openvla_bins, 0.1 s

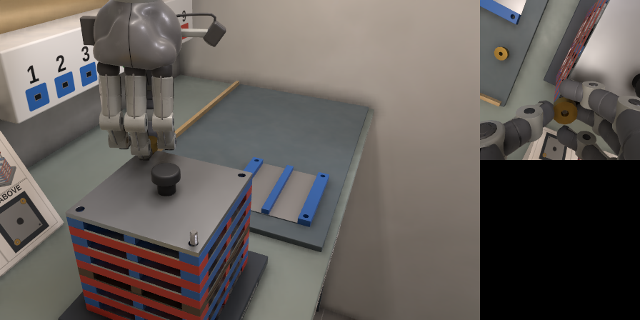R -125 -34 562, -4 86 51, 3 51 -86, 22, tips 0 -18 174, 30 8 173, 0 27 179, -30 8 173. Base. Camera 462, 4 -86 -51

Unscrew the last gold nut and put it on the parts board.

128 128 128 130 96 107 11 128 125 130 128 128 128 128 130 130 128 128 128 128 128 128
